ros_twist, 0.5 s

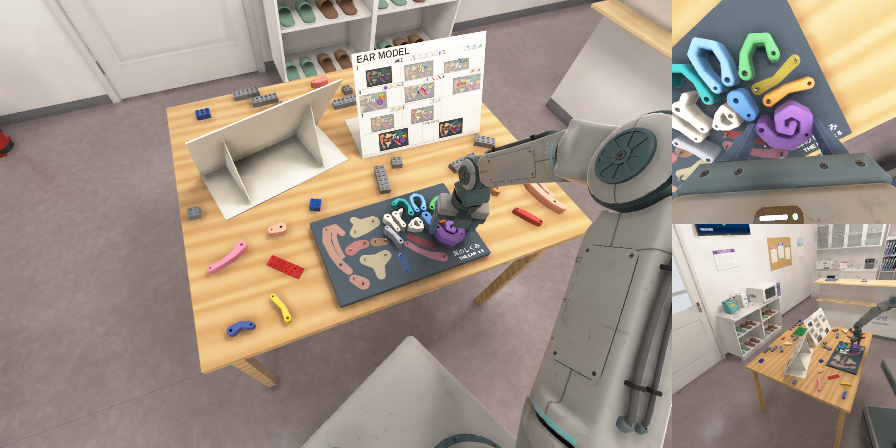R 485 330 53, -1 -1 -100, 64 -77 1, 78. Base. Head 48 58. Camera -30 202 788, 35 39 -85, 74 -67 0

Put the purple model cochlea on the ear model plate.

twist: {linear: {x: 0.000, y: 0.000, z: -0.019}, angular: {x: 0.00, y: 0.01, z: 0.00}}
gripper: {position: 0.068}
cmd_vel: {linear: {x: 0.000, y: 0.000}, angular: {z: 0.000}}
head: {pan: 0.00, tilt: 0.00}
